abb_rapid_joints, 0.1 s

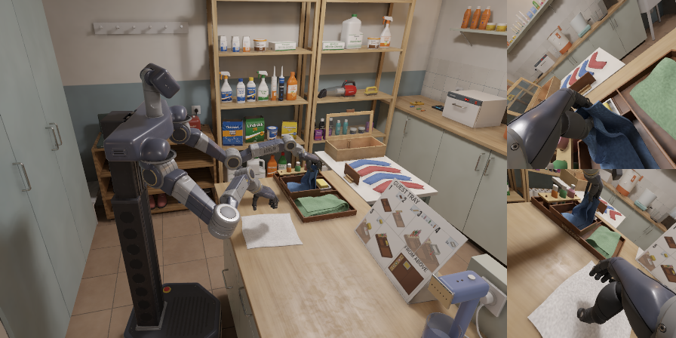R joints 30 68 -93 102 43 -63 56, 475 14 94, -6 13 -99, 91 41 0, 68, tips 15 5 124, 21 88 125, 4 88 125, -13 89 121, -28 91 109. L joints 10 60 -2 40 -2 -53 5, 767 310 108, 17 4 -99, -96 -21 -17, 0, tips 13 -51 119, 26 -59 127, 3 -63 128, -13 -52 122, -28 -52 109. Torso joints 621. Base. Camera 376 -1276 927, 4 89 -45, 100 -4 1
T_ROB_R: MoveAbsJ [29.5,67.8,-92.5,101.7,43.0,-62.7,56.2], vmax, fine, tool0;
T_ROB_R: g_MoveTo 67.8;
T_ROB_R: Set_thumb [14.9,5.2,124.1];
T_ROB_R: Set_index [21.4,87.8,125.3];
T_ROB_R: Set_middle [3.8,88.1,125.4];
T_ROB_R: Set_ring [-12.8,88.7,121.2];
T_ROB_R: Set_little [-28.0,91.0,108.6];
T_ROB_L: MoveAbsJ [9.5,60.1,-2.4,39.6,-2.0,-52.8,5.1], vmax, fine, tool0;
T_ROB_L: g_MoveTo 0.0;
T_ROB_L: Set_thumb [13.1,-50.9,119.5];
T_ROB_L: Set_index [25.8,-59.5,126.7];
T_ROB_L: Set_middle [3.3,-62.9,128.1];
T_ROB_L: Set_ring [-12.5,-51.5,122.2];
T_ROB_L: Set_little [-28.0,-51.9,109.2];
Set_torso [621.3];
Set_base [0.0,0.0,0.0];

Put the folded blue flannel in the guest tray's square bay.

T_ROB_R: g_MoveTo 68.2;
T_ROB_R: Set_thumb [15.1,4.8,124.1];
T_ROB_R: Set_index [21.4,88.0,125.3];
T_ROB_R: Set_middle [3.9,87.9,125.4];
T_ROB_R: Set_ring [-12.8,88.9,121.2];
T_ROB_R: Set_little [-27.9,91.0,108.9];
T_ROB_L: MoveAbsJ [9.6,51.7,-2.5,52.8,-2.3,-54.7,5.4], vmax, fine, tool0;
T_ROB_L: Set_thumb [20.0,-76.8,103.4];
T_ROB_L: Set_index [18.9,-33.8,115.3];
T_ROB_L: Set_middle [4.9,-44.1,118.8];
T_ROB_L: Set_ring [-13.0,-50.3,122.0];
